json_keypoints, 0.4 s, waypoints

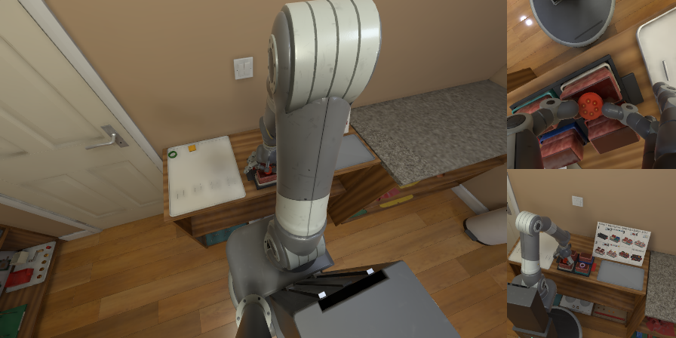R 404 -85 93, 0 0 -100, 55 83 0, 31, tips 0 -30 158, 30 100 174, 0 25 159, -30 100 174. Base. Camera 6 133 789, 51 -19 -84, -34 -94 0
{"arm": {"points": [404.4, -85.0, 213.0, 390.0, -106.5, 93.0, 418.4, -63.7, 92.9], "thumb": [0.0, -30.0, 157.6], "index": [30.3, 100.2, 173.6], "middle": [0.0, 24.6, 159.5], "ring": [-30.3, 99.6, 173.5]}, "base": [0.0, 0.0, 0.000]}

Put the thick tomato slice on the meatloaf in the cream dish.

{"arm": {"points": [403.0, -83.7, 209.8, 392.9, -98.7, 89.8, 413.0, -68.5, 89.8], "thumb": [0.0, -27.3, 156.6], "index": [30.3, 100.5, 173.6], "middle": [0.0, 21.2, 158.0], "ring": [-30.3, 99.7, 173.4]}}
